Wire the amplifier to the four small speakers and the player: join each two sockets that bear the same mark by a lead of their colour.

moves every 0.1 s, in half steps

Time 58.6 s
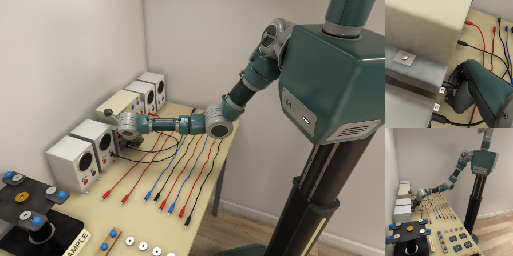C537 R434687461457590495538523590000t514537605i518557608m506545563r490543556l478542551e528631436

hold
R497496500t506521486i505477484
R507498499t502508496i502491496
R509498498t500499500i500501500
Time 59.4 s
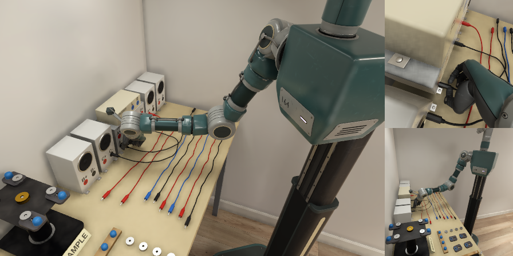C537 R437684461456590495537523590004t513534605i518560608m506545563r490543556l478542551e531633437

R561464506500506500500t502493501m500499505r500500503e551516516
R588462525503516500500t503496501m500498507r500499505l501498505e565518517
R599462547504526499500t503499501m500499507r500499503l500499504e568514518
R600470569506534498500t502501500m500500506r500498506l501498504e557508520
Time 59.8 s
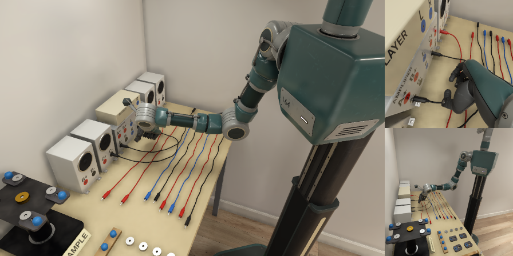C537 R454677468456590503549521585010t516529606i517565608m506543571r490542560l478540555e544636440

R591480583507538496500l500499505e541504520
R580488592508542493500r500499504e525500520
R573492596508544493500m500500501e513496521
R567496595508546493500m500500501r500500502e503494521
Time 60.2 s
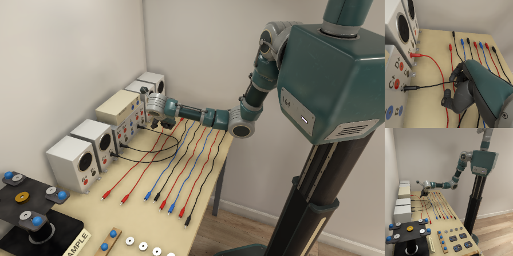C537 R471675488463591519572515567010t517529606i517565608m506543574r490540565l478539559e551637444

R564498595508546493500
R561500598508548493500
R558502601505548493500
R558504601503546492500
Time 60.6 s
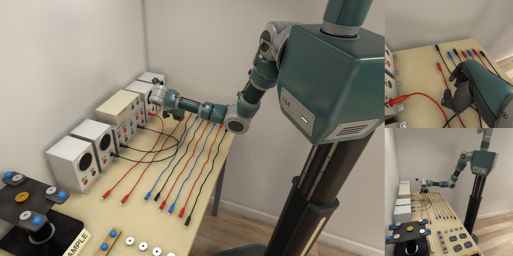C537 R483675509476591533591510540010t517529606i517565608m506543574r490541566l478539560e549635449

R559506602503546492500
R559510602503544492500e468472552
R561512604503542492500
R562518605503538492500
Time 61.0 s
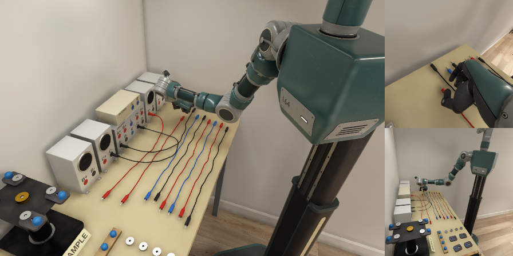C537 R496678530493592539599503511010t517529606i517565608m506543574r490541566l478539560e542630458

R563524604503534495500
R560532591502526496500
R554536575500518497500
R538534549502510499500
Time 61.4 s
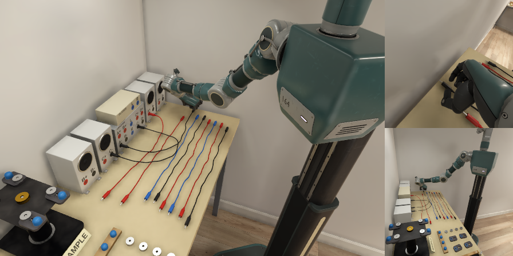C537 R508685548502592540600500494010t517529606i517565608m506543574r490541566l478539560e536621470

R524524527
R512512508500500500500
hold
hold
hold
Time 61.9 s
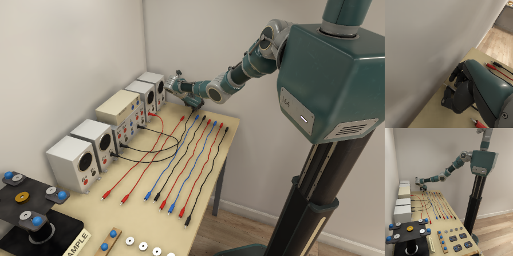C537 R509688551503591540600500493010t517529606i517565608m506543574r490541566l478539560e533618473

hold
R503512497500496500500
R506526498500494500500
R504530499
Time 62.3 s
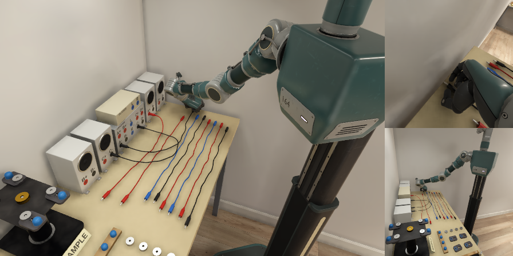C537 R510692551502592540600500495010t517529606i517565608m506543574r490541566l478539560e533617473

R503522497
R499510490
R497502479
R495500473
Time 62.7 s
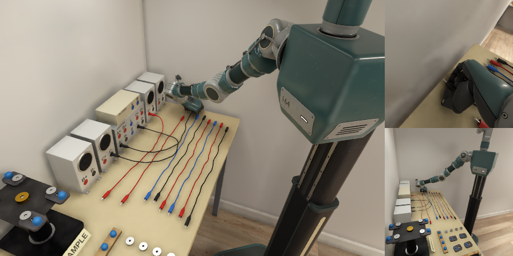C537 R509694549502591540600500496010t517529606i517565608m506543574r490541566l478539560e531617472

R496500474
R498500483
R502500490i500499500
hold
hold
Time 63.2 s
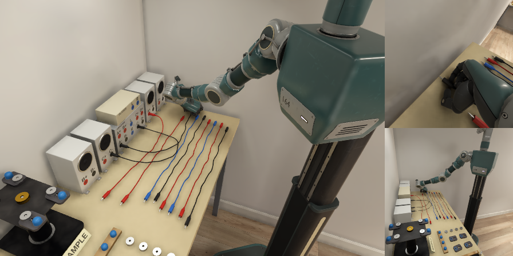C537 R508694547502591541600500496010t517530606i518565608m506543574r490541566l478539560e532619470

R506500495t500502501i500497500
R508500493t500505500i501495500
hold
Ri501495500
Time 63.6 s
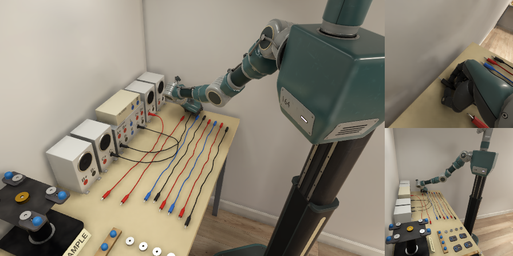C537 R508694546502591540600500496004t518533606i518561608m506543574r490541566l478539560e533620470

Ri500495500
R503498495t500499499i500498499r500500499
R503488495t500503498i500496497m500500497r500500497l501501498
R500476494501496502500t501507496i501493495
